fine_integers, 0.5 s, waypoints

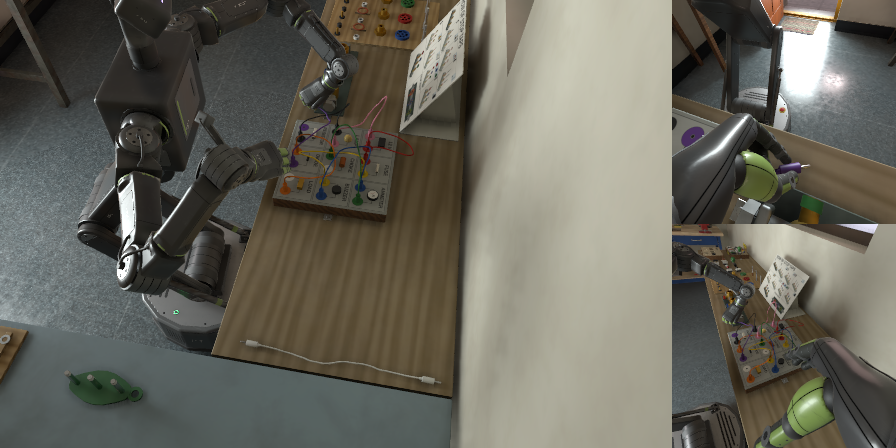R 323 -280 377, -31 38 -87, 77 64 1, 96, tips 15 -12 123, 21 106 124, 4 106 125, -13 107 122, -28 104 102. L 383 336 36, -10 53 -85, 82 52 23, 2, tips 16 -34 125, 16 -58 126, 7 -44 66, -10 -42 59, -21 -41 53. Base. Camera 531 -1047 1247, -2 59 -81, 100 7 2
32315,-27964,37748,-11276,-24066,-3069,9600,1495,-1206,12306,2111,10567,12423,396,10634,12532,-1253,10670,12162,-2815,10437,10222,38264,33567,3627,-12373,-24347,-6295,191,1561,-3421,12453,1573,-5817,12565,684,-4408,6586,-1013,-4172,5879,-2140,-4056,5334,0,0,0

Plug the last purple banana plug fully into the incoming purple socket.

32316,-27989,37737,-11273,-24067,-3072,9600,1492,-1201,12307,2112,10562,12425,393,10631,12533,-1256,10666,12164,-2816,10434,10224,38084,33276,7907,-11928,-25839,-5045,34,1661,-4221,12253,1679,-4989,12353,686,-4411,6429,-1004,-4264,5683,-2130,-4145,5253,-5,6,1
